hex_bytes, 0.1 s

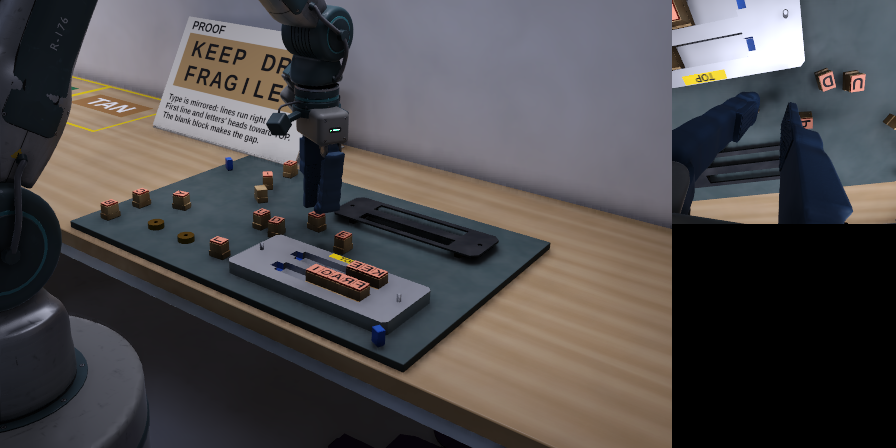R -24 441 1062, 0 100 -2, -45 1 89, 28. Base. Camera 523, 1 41 91, 100 -1 0

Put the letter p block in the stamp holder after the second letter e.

78589D8458048066ECAEF800800800
